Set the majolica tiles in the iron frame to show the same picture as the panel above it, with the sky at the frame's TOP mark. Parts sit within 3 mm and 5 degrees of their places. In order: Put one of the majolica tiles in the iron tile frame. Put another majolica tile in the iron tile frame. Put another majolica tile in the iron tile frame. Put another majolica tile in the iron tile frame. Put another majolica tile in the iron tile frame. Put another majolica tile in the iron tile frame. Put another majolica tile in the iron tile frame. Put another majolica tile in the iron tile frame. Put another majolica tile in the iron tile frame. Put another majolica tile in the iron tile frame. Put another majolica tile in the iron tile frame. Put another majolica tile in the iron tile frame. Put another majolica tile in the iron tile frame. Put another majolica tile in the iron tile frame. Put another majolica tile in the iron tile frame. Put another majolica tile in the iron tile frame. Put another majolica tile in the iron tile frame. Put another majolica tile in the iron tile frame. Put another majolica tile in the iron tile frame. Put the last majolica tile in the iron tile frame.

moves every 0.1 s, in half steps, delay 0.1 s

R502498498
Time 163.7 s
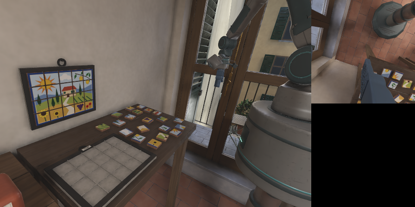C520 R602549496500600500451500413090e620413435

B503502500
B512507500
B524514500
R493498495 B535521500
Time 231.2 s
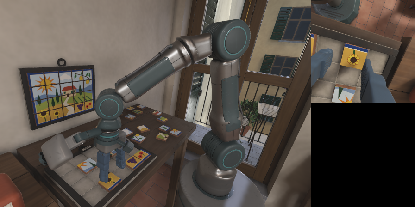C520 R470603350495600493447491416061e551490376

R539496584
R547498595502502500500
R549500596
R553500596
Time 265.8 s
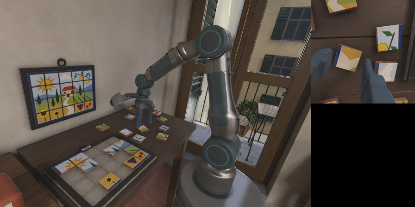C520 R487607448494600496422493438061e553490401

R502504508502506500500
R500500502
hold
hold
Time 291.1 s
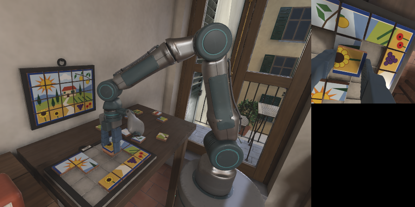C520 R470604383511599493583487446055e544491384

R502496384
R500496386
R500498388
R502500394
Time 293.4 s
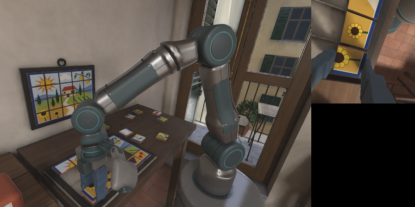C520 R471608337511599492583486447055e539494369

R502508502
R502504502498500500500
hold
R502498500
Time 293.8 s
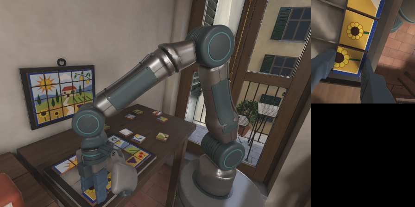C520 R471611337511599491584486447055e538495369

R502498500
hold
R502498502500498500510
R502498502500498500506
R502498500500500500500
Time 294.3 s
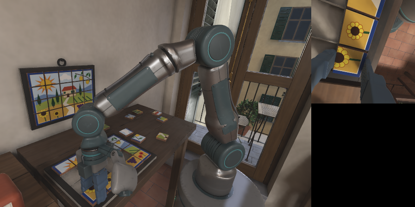C520 R471611337511599491584486447055e538495369

hold
R502498502
hold
R504494501
R504474499
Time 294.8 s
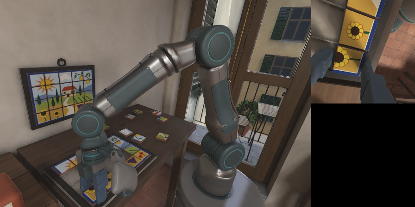C520 R471611337511599491584486447061e538495369

R504454501
R505454507
R509470517
R514484538
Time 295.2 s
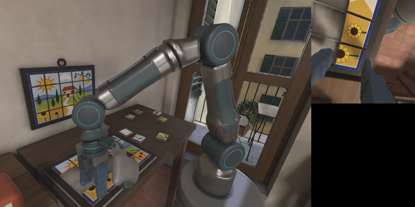C520 R471604337511599491584486447061e541493370

R518488562500498502500
R525492587
R530496602
R534498610502500500500
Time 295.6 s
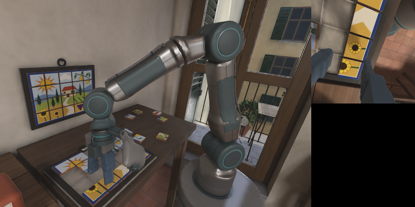C520 R474602348510599491584487448061e547491375

R534500610
R534500610
R532500612504498501500
R532500612
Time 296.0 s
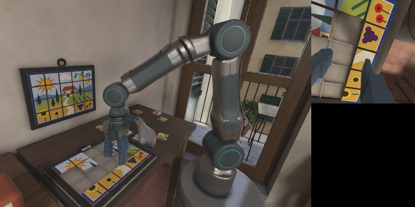C520 R481602371510599491584487448061e554489382

R534500612
R534500612
R532500612
R532500612502498502500
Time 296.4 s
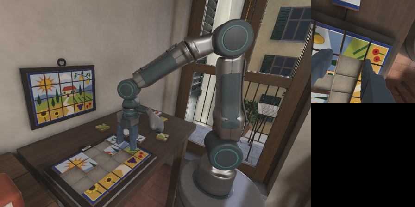C520 R487603393510599492585488448061e559487386

R532500612
R534500612
R532500612504500499500
R532502612
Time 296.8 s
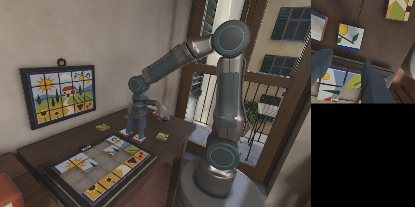C520 R493603416509599492585489449061e561487390

R532502612
R532500612504500501500
R532500612
R530500612504498501500
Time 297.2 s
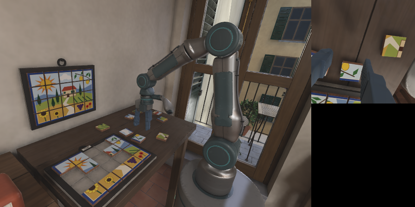C520 R500604439508599493585489449061e559488396

R530502612
R530500612
R532500612
R532500612
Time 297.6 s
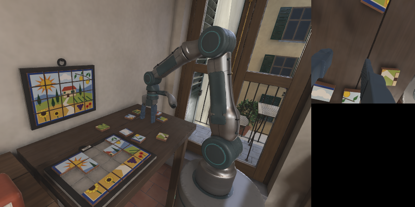C520 R506604461508599494586490450061e556491406

R532502612504498501500
R530502612
R530502610
R529502606
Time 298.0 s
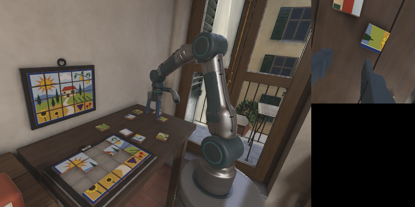C520 R512604484507600494586491451061e554495418

R528504601
R523506585
R517510568504498501500
R511510545
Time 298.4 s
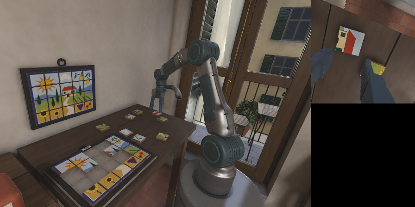C520 R518606505507600494586491450061e552501431

R509508525
R504506509
R501502504
hold
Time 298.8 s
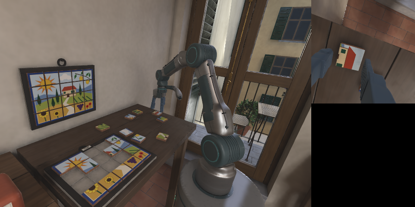C520 R520608511507600496587492451061e552504436

hold
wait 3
R501496494
hold
hold
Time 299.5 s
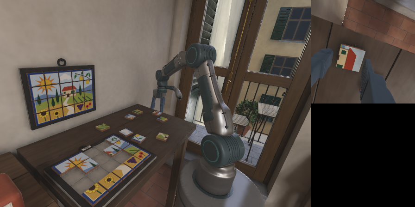C520 R520608512507600496587492451061e552504436

hold
R500512498
R500526498
R501532496
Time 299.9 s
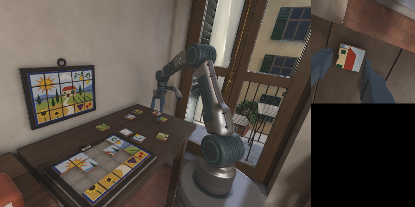C520 R520610511507600496587492451061e552504436

R501524496
R501512496
R500502498502500500490
hold
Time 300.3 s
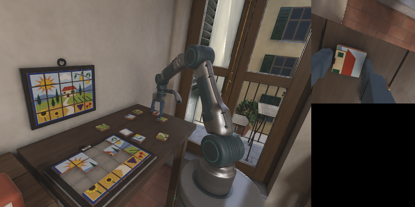C520 R520615511507600496587492451061e551506438

hold
R502496498
R502492498
R502468498500500500494
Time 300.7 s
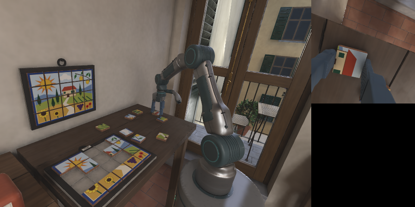C520 R520615511507600497587492451055e551505438

R499448496
R496450491500506500500
R492472479500516500500
R481486457500530500500
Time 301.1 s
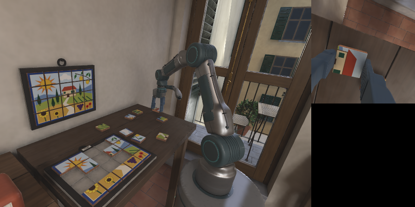C520 R519607510507600497585492449055e552503435

R468490431500542500500
R453490403498558500500
R442492383498570500500
R437494374498576500500
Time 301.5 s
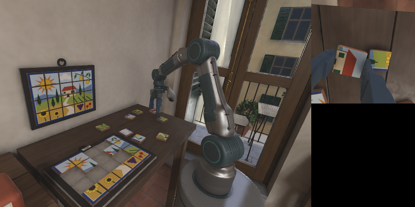C520 R512605495506600495563492423055e552499427

R435496374498576500500
R433496377498576502500
R431496377498576502500
R431496379498576502500
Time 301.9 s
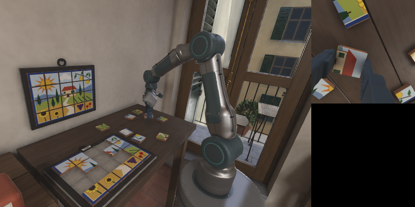C520 R498605470502600493514493401055e551494414

R430496383498576502500
R431496387496576503500
R431496387496576503500
R434496391498576502500
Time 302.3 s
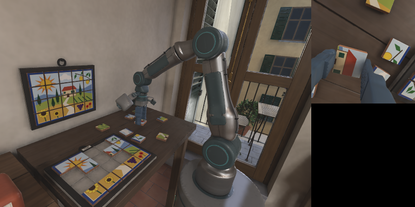C520 R484605447498600492461492408055e551492404

R434496393500576502500
R437496396500576502500
R439496396498576502500
R441496397499576504500
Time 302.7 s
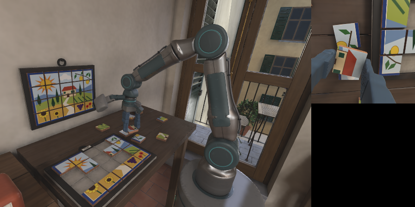C520 R471605425494600495419492442055e549491397

R442496399498576502500
R444496401500576502500
R447498404500576502500
R454498409500576502500
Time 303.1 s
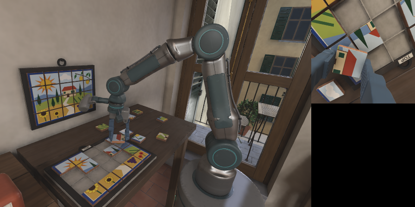C520 R459604405491600500401491492055e545491390

R461500418500574502500
R471500434500566500500
R480502449498554500500
R488504468498536500500
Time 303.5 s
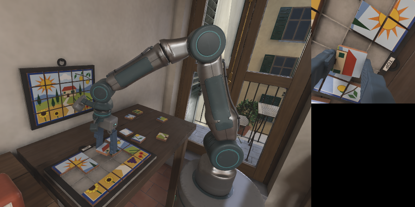C520 R452605389492600505409491540055e540493385

R494504481500522502500
R498502490500510500500
R499500496500504500500
hold
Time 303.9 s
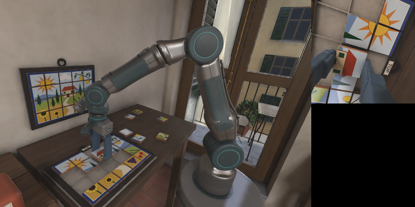C520 R450606385492600505415491552055e537494383

hold
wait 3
R505498503
hold
R505496503
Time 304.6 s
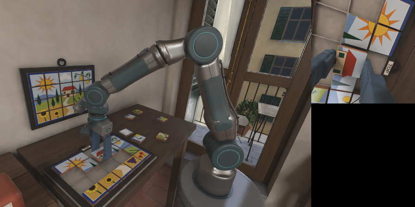C520 R450606386492600506415490553055e537494383

hold
hold
R502510502502502502500
R502520502
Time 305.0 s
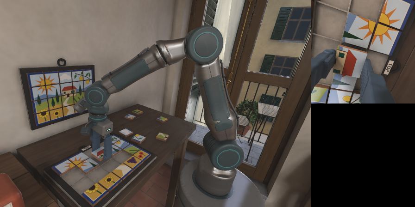C520 R450606386492600506416490553055e537494383

R502520502502500502500
R502512502
R504508499
R504506499
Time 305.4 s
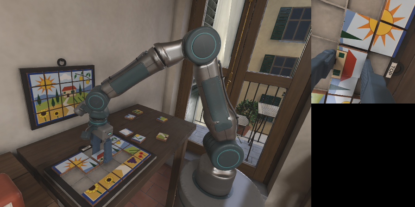C520 R450610386491599507416489553055e536495383

hold
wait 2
R502498502500500500510
R502498502500500500506
hold
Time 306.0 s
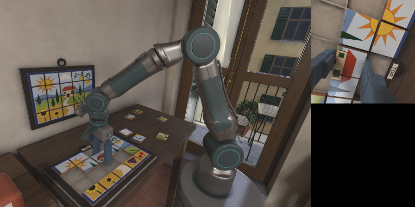C520 R450611386491599507416489553055e535495383

hold
R502484500
R502462502
R503452506
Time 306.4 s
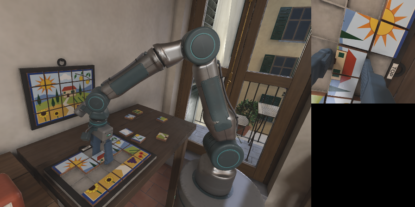C520 R450611386491599507416489553061e535495383

R504462511500502502500
R507478527
R513486546500502500500
R520492569500504500500
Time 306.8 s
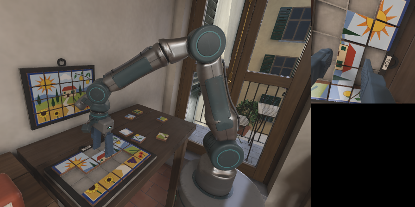C520 R450604388491599507416488554061e539493383

R526496589
R530500600
R531500604500502502500
R529502604500504502500
